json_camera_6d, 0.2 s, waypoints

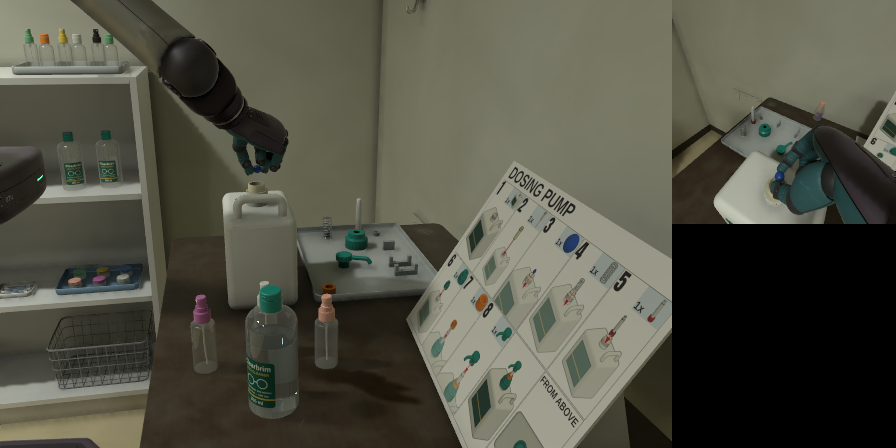R -132 -93 990, -18 67 72, 93 -12 34, 2, tips 15 34 124, 16 60 125, 7 44 68, -10 41 60, -21 41 55. Base. Camera 475, 1 -94 -34
{"arm": {"position": [-0.132, -0.093, 0.990], "rotation": [-0.313, -0.734, 0.603, 0.933, -0.117, 0.341], "gripper": 0.002, "thumb": [0.015, 0.034, 0.124], "index": [0.016, 0.060, 0.125], "middle": [0.007, 0.044, 0.068], "ring": [-0.010, 0.041, 0.060], "little": [-0.021, 0.041, 0.055]}, "base": [0.000, 0.000, 0.000]}

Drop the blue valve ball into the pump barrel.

{"arm": {"position": [-0.132, -0.089, 0.992], "rotation": [-0.312, -0.734, 0.603, 0.933, -0.117, 0.341], "gripper": 0.000, "thumb": [0.015, 0.039, 0.123], "index": [0.017, 0.055, 0.124], "middle": [0.007, 0.044, 0.067], "ring": [-0.010, 0.041, 0.060], "little": [-0.021, 0.040, 0.055]}, "base": [0.000, 0.000, 0.000]}
